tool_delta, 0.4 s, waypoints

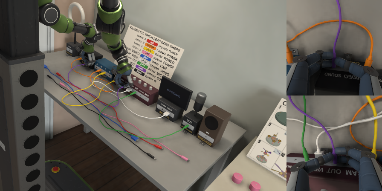R 20 714 1262, 11 99 -12, -75 16 64, 2, tips 0 -9 127, 12 9 130, -12 11 131. L -221 714 1481, 5 100 -6, -72 7 69, 2, tips 0 9 126, 12 -10 130, -12 -10 131. Base. Camera 742, 9 50 86, 98 -18 0

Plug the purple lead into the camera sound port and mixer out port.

R490501495500499500498t500515489i500486492m500485491 L491500496500499500498t500485489i500513492m500514491 B501500500
